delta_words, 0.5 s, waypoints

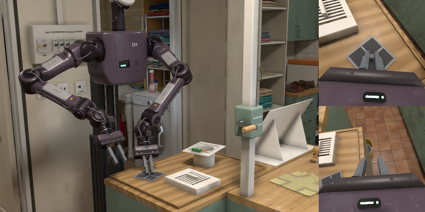R -168 505 1443, 45 71 -54, -77 1 -64, 31. L -57 618 1613, 15 71 -69, -98 0 -21, 13. Base. Camera 648, 0 20 98, 100 2 0

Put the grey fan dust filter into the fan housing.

R right 0 L right 48 up 68 away 37 cw 1 tipleft 1 close 13 B500500500
